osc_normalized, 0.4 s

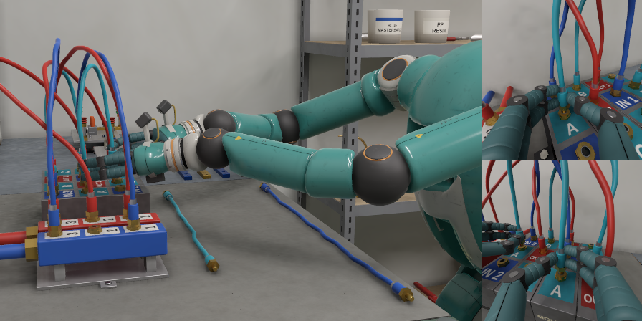R 746 -179 136, 96 23 -16, 24 -97 7, 7, tips 0 -13 144, 12 11 146, -12 11 146. L 807 -49 134, 92 -35 -18, -38 -92 -13, 8, tips 0 15 144, 12 -11 146, -12 -10 146. Base. Camera 866 1157 395, -27 -94 -20, -96 27 0

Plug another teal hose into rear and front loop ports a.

[0.000, 0.000, -0.034, 0.000, 0.000, 0.000, 1.00, 0.000, 0.000, 0.000, 0.000, 0.000, 0.000, 0.000, 0.000, 0.000, 0.001, 0.000, -0.034, 0.000, 0.000, 0.000, 1.00, 0.000, -0.045, -0.037, 0.000, 0.039, -0.023, 0.000, 0.042, -0.025, 0.000, 0.000, 0.000]
